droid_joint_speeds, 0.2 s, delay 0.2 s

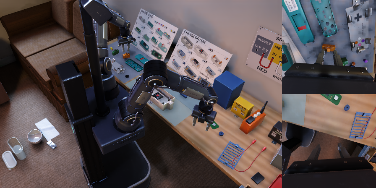R joints 12 10 -17 106 -18 56 -52, 363 -410 962, 0 0 -100, 55 -84 0, 59. L joints 46 29 6 91 -24 48 -128, 385 523 855, 0 0 -100, -98 18 0, 28. Torso joints 499. Base. Camera -296 -962 2010, 34 62 -71, 88 -48 0

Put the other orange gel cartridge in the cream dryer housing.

[0.00, 0.00, 0.00, 0.00, 0.00, 0.00, 0.00, 0.47, 0.01, 0.13, -0.02, -0.02, -0.03, -0.11, 0.02, 0.75, 0.000, 0.000, 0.000, 0.00]
